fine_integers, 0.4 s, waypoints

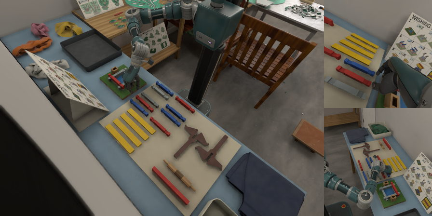R 577 -89 88, 0 22 -97, 100 -2 -1, 12, tips 15 28 125, 15 66 126, 7 44 74, -9 41 66, -22 39 59. Base. Camera 958 439 835, -44 -36 -82, -70 72 6
57719,-8887,8787,-21174,-20845,-2333,1233,1465,2763,12466,1478,6582,12572,669,4410,7416,-943,4052,6572,-2162,3901,5919,0,0,0

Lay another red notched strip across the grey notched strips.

57226,-4606,5527,-21200,-20895,-2373,1246,1481,2784,12470,1458,6503,12568,665,4412,7428,-943,4052,6532,-2148,3902,5876,0,-1,-1
